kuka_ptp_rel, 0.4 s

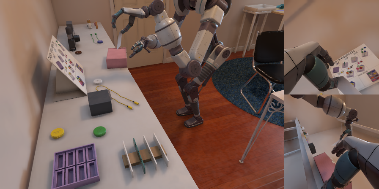R joints 26 32 -22 121 101 -19 -105, 624 -34 862, 81 44 -38, -5 70 71, 111, tips 21 -7 153, 30 124 155, 6 124 154. L joints 62 26 -6 128 12 -81 21, 772 265 1153, 64 3 -77, -77 -3 -64, 43, tips 21 -26 153, 30 -90 154, 6 -90 154. Torso joints 417. Base. Camera 973 1411 1448, -23 -79 -56, -96 30 -2

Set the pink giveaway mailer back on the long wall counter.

R: PTP_REL {A1 2.53, A2 -1.49, A3 -0.09, A4 3.60, A5 -32.67, A6 -9.87, A7 24.28}
R: GRIP(110.4)
L: PTP_REL {A1 -0.09, A2 -0.04, A3 -0.08, A4 -0.04, A5 -0.10, A6 0.07, A7 0.01}
L: GRIP(43.6)
